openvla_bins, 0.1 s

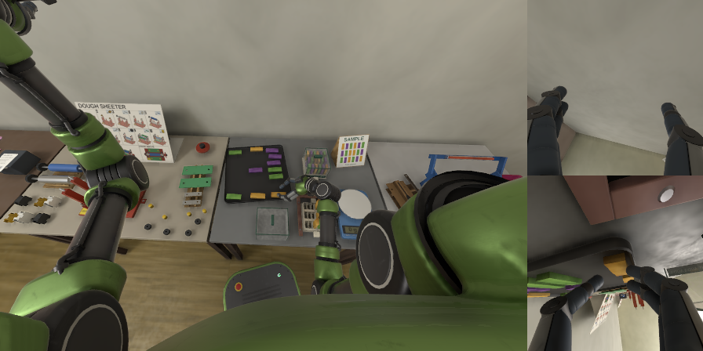R 87 75 842, -75 30 59, -15 79 -59, 31, tips 0 -25 146, 12 24 147, -12 23 146. L -499 -397 321, -39 -89 24, -22 34 91, 126, tips 0 75 145, 12 -74 147, -12 -74 147. Base. Head -14 57. Camera 782, 0 -54 -84

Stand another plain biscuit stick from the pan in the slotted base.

128 125 129 128 128 128 63 128 128 128 128 128 128 128 128 128 128 128 128 128 128 128 255 128 128 128 128 128 128 128 128 128 128 128 128 128 128
